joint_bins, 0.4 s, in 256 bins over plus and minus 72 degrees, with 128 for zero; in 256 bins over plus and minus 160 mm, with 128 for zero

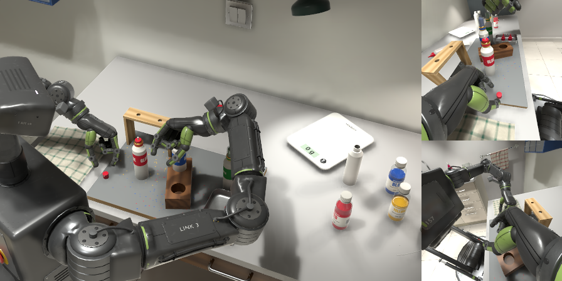R joints 82 27 -72 77 141 -95 -17, 374 -43 195, -77 0 -64, -4 100 4, 23, tips 16 20 124, 15 74 126, 6 43 74, -10 40 66, -21 39 59. L joints 83 78 -96 126 110 -41 4, 337 166 57, -33 -38 -86, -75 66 -1, 19, tips 15 -23 125, 15 -70 125, 7 -43 74, -10 -40 66, -21 -39 60. Torso joints 272. Base. Camera -291 -846 1187, 53 51 -67, 69 -72 0

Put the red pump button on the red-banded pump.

116 148 125 144 124 130 117 62 128 128 128 128 128 128 128 128 128 128 128 128 128 128 128 134 128 121 128 129 129 127 49 128 128 128 128 128 128 128 128 128 128 128 128 128 128 128 128 128 128 128
